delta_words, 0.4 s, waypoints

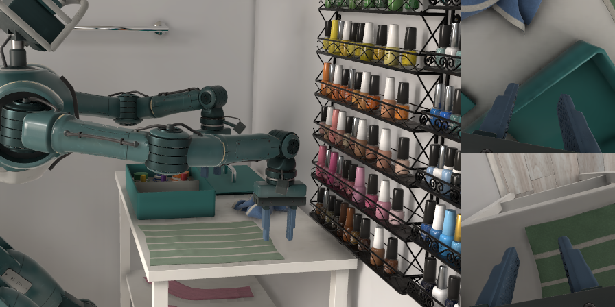R 119 517 1592, -1 100 -1, -98 -1 -20, 44. L -44 467 1984, -1 100 -1, -63 -2 -77, 44. Base. Camera 1273, 0 20 98, 100 -2 0

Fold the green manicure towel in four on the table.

R right 0 tipaway 0 L right 45 near 55 cw 24 B500500500
